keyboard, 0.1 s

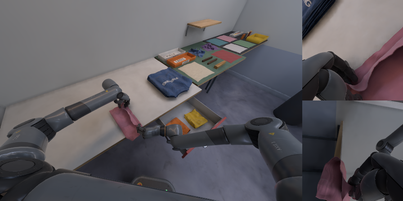R -69 612 297, -70 41 58, -72 -37 -59, 0, tips 11 44 122, 24 48 124, 6 54 128, -13 48 121. L -214 611 482, -34 93 -9, -75 -34 -57, 25, tips 17 -26 124, 25 -67 124, 6 -67 125, -14 -67 121. Base. Head 9 49. Camera 1437, 0 75 66, 100 0 0

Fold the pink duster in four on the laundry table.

-
